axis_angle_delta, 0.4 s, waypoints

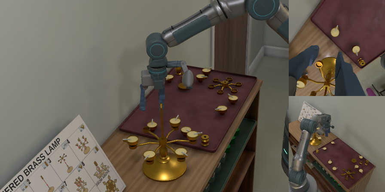R 657 86 1007, 1 1 -100, -99 -12 -1, 51. Base. Camera 515 1593 1961, 11 -85 -51, -99 -9 -6

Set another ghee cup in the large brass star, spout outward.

position: 1.5 -5.9 -7.6; rotation: -0.02 0.03 -1.00 5.2
base: 0.0 0.0 0.0
